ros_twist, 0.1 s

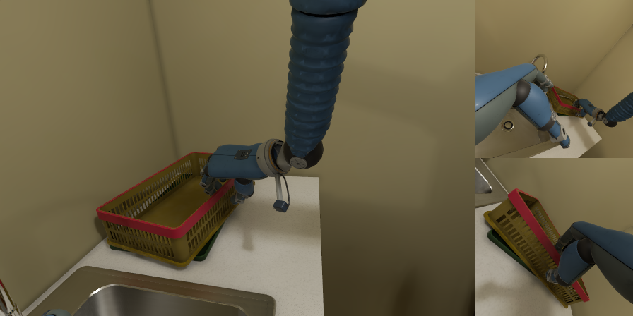R 751 -542 97, 33 -48 -81, 92 -2 39, 37, tips 27 42 198, 37 106 199, 7 103 199, -22 103 194. L 605 31 267, -7 -95 -31, -98 13 -17, 154, tips 26 17 196, 37 -167 198, 7 -168 200, -22 -169 194. Camera 504 100 468, 28 -89 -36, -96 -26 -9

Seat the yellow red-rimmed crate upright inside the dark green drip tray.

right_twist: {linear: {x: -0.001, y: -0.002, z: -0.018}, angular: {x: 0.00, y: 0.00, z: 0.00}}
right_gripper: {position: 0.031}
right_thumb: {thumb_x: 0.002, thumb_y: 0.009, thumb_z: 0.000}
right_index: {index_x: 0.000, index_y: 0.000, index_z: 0.000}
right_middle: {middle_x: 0.000, middle_y: -0.012, middle_z: 0.000}
right_ring: {ring_x: 0.000, ring_y: -0.015, ring_z: 0.000}
left_twist: {linear: {x: 0.000, y: 0.000, z: 0.000}, angular: {x: 0.00, y: 0.00, z: 0.00}}
left_gripper: {position: 0.154}
left_thumb: {thumb_x: 0.000, thumb_y: 0.000, thumb_z: 0.000}
left_index: {index_x: 0.000, index_y: 0.000, index_z: 0.000}
left_middle: {middle_x: 0.000, middle_y: 0.000, middle_z: 0.000}
left_ring: {ring_x: 0.000, ring_y: 0.000, ring_z: 0.000}
